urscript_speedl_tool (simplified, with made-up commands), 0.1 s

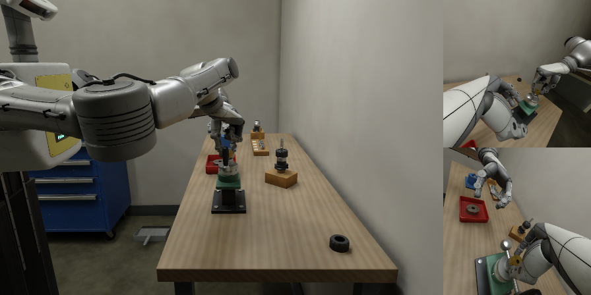R 9 246 819, 0 100 0, 75 0 66, 12, tips 15 30 134, 16 69 135, 7 48 68, -12 47 60. L -18 223 997, -40 58 -71, -87 0 49, 47, tips 13 -19 134, 26 -82 135, 6 -83 135, -11 -43 71. Camera 413, -1 28 96, 100 3 0

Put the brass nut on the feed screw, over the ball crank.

right: speedl(in_tool([0.000, 0.000, 0.000, 0.00, 0.00, 0.00]), a=5)
right: rq_move(255)
right: set_thumb([0.000, 0.000, 0.000])
right: set_index([0.000, 0.000, 0.000])
right: set_middle([0.000, 0.000, 0.000])
right: set_ring([0.000, 0.000, 0.000])
left: speedl(in_tool([0.003, 0.007, -0.001, 0.00, 0.00, 0.00]), a=5)
left: rq_move(140)
left: set_thumb([0.000, 0.000, 0.000])
left: set_index([0.000, 0.000, 0.000])
left: set_middle([0.000, 0.000, 0.000])
left: set_ring([0.000, 0.000, 0.000])
